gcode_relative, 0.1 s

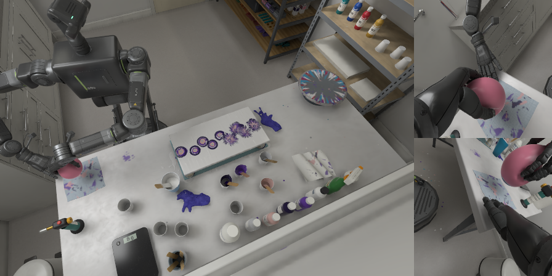R 338 -367 -15, 3 2 -100, 51 86 4, 29, tips 56 104 74, 26 143 97, 5 154 101, -17 145 98, -40 123 85. L 413 -213 125, -1 0 -100, 18 98 0, 73, tips 16 -1 124, 21 -88 126, 4 -90 125, -12 -86 122, -28 -85 109. Base. Camera 890 395 1097, -46 9 -89, 19 98 0

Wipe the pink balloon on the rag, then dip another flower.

T1 G91 G1 X0.0 Y0.0 Z0.0 A0.0 B0.0 C0.0 S14.3
T2 G91 G1 X0.2 Y-2.1 Z-3.0 A-0.1 B0.0 C-0.5 S57.9
